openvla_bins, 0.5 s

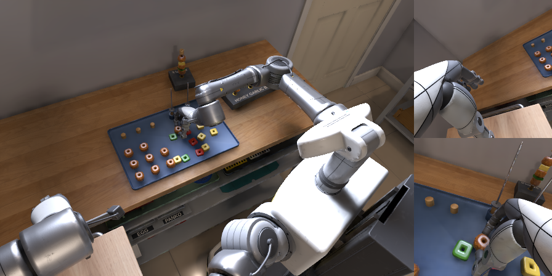R -114 -30 1197, -38 64 66, -37 -76 53, 15, tips 16 29 122, 18 73 124, 7 47 80, -11 43 71. L -281 191 637, -6 59 80, 69 61 -39, 104, tips 9 10 133, 25 -112 135, 6 -113 135, -11 -113 131. Camera 967, 6 -59 -80

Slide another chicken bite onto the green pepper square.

136 105 102 128 127 127 0 128 130 128 128 126 127 128 128 123 128 128 124 128 128 128 128 128 128 255 128 128 128 128 128 128 128 128 128 128 128 128
